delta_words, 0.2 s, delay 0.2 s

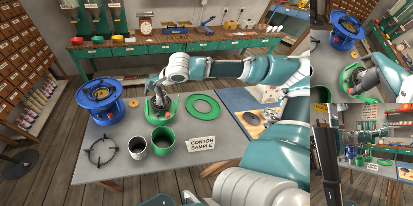R -4 397 397, 1 100 1, -68 0 74, 96, tips 15 -12 123, 24 102 125, 6 107 126, -10 40 63, -22 40 57. Base. Head -23 48. Camera 643, 0 74 67, 100 0 0

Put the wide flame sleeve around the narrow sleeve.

R left 40 down 36 near 83 tipnear 1 ccw 16 tipleft 1 close 1t500500500i500503499m500500500r500500503l500500502 B500500500
